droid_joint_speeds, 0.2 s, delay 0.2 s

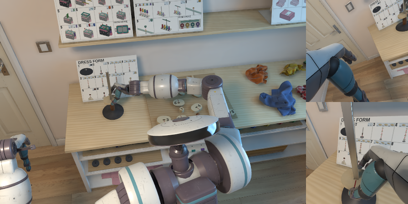R joints 115 28 -97 90 48 -42 101, 880 96 933, 8 57 -82, 99 -11 2, 44, tips 21 15 153, 21 102 155, 9 56 78. L joints 27 60 46 120 71 -103 7, 503 597 1106, 0 0 -100, -100 0 0, 119, tips 22 14 152, 30 -130 154, 6 -130 154. Torso joints 410. Base. Camera -305 301 2150, 63 -27 -73, -38 -92 1

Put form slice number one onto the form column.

[0.09, 0.18, 0.05, 0.17, 0.12, -0.08, -0.07, 0.62, 0.000, 0.000, 0.000, 0.000, 0.000, 0.000, 0.000, 0.000, 0.000, 0.00, 0.00, 0.02, 0.02, 0.00, -0.01, 0.01, 0.00, 0.000, 0.000, 0.000, 0.000, 0.000, 0.000, 0.000, 0.000, 0.000, 0.000, 0.000, 0.000, 0.00]
